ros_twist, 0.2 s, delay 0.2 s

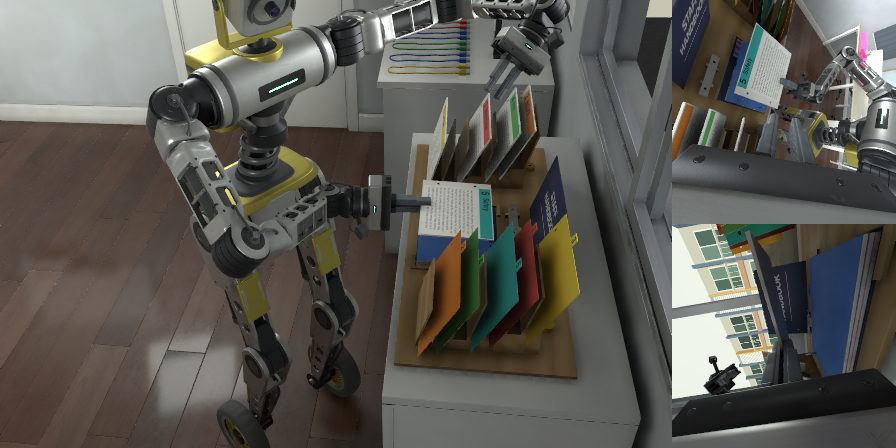R 370 147 977, 70 71 -5, 2 -8 -100, 3. L 369 357 1161, -4 -75 -65, -61 -50 62, 17. Base. Camera 1175 -778 1894, -60 51 -62, 67 74 -5

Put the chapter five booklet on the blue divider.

right_twist: {linear: {x: 0.000, y: 0.000, z: 0.000}, angular: {x: 0.00, y: 0.00, z: 0.00}}
right_gripper: {position: 0.000}
left_twist: {linear: {x: -0.008, y: 0.001, z: -0.001}, angular: {x: 0.04, y: -0.02, z: -0.01}}
left_gripper: {position: 0.017}
cmd_vel: {linear: {x: 0.000, y: 0.000}, angular: {z: 0.00}}
